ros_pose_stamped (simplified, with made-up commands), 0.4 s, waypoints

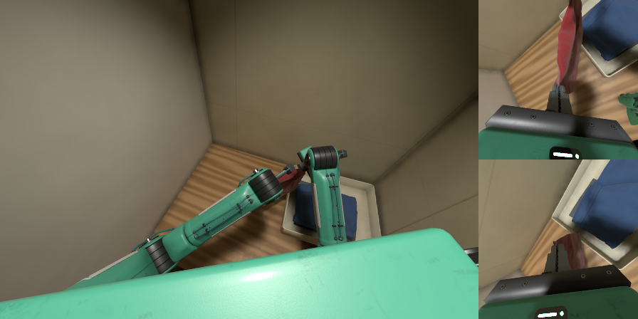R 520 -345 305, 47 -18 -86, -87 -29 -41, 2. L 454 -157 305, 46 -18 -87, -87 -28 -41, 2. Base. Head -9 52. Camera 129 -14 905, 61 -9 -79, -15 -99 0
right_pose: {position: {x: 0.5198, y: -0.3449, z: 0.3054}, orientation: {x: -0.764, y: 0.590, z: -0.250, w: 0.073}}
right_gripper: {position: 0.0023}
left_pose: {position: {x: 0.4539, y: -0.1571, z: 0.3049}, orientation: {x: -0.761, y: 0.594, z: -0.248, w: 0.073}}
left_gripper: {position: 0.0022}
base: {forward: 0.0000, left: 0.0000, turn_left: 0.000}
head: {pan: -0.151, tilt: 0.902}

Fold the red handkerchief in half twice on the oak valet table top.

right_pose: {position: {x: 0.5200, y: -0.3395, z: 0.3053}, orientation: {x: -0.764, y: 0.590, z: -0.250, w: 0.072}}
right_gripper: {position: 0.0055}
left_pose: {position: {x: 0.4531, y: -0.1516, z: 0.3050}, orientation: {x: -0.761, y: 0.594, z: -0.249, w: 0.073}}
left_gripper: {position: 0.0041}
base: {forward: -0.0001, left: -0.0002, turn_left: 0.001}
head: {pan: -0.149, tilt: 0.905}
